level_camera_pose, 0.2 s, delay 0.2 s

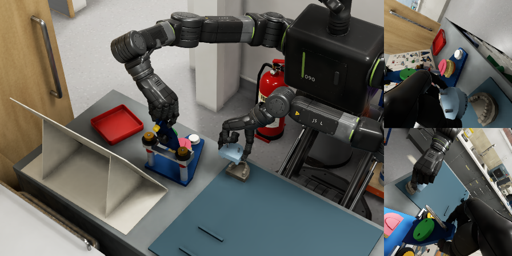R -106 1063 1141, -9 99 -14, 85 0 -53, 20, tips 14 23 124, 14 70 125, 6 45 63, -10 43 56, -22 42 51. L 87 1190 1144, -23 91 -35, 83 -1 -56, 40, tips 15 -9 125, 15 -84 125, 6 -44 63, -10 -41 57, -22 -41 51. Base. Camera 1293, -2 69 72, 100 2 0
R473766535491599486585500447020t500500500i500500500m500500500r500500500l500500500 L522797536477591465583499444040t500500500i500500500m500500500r500500500l500500500 B500500500

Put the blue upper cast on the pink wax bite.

R473766535491599486585500447005t501523493i504477493 L498794547477591464584500446026t501482499i501517498m500499499r499498498l500499499
